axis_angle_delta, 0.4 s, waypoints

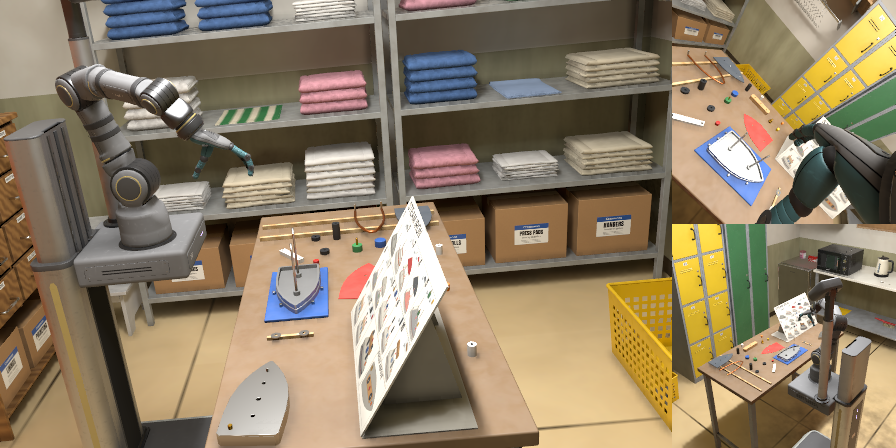R 322 -203 313, 0 0 -100, 100 0 0, 81, tips 13 -23 96, 18 100 98, 3 100 99. Base. Camera 584 -1634 728, -2 93 -36, 100 -2 -9

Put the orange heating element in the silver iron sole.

position: 7.1 8.8 -4.2; rotation: 0.12 -0.99 0.01 0.8; thumb: 0.1 1.7 0.7; index: 0.0 -1.2 0.5; middle: 0.0 -0.7 0.2
base: 0.0 0.0 0.0
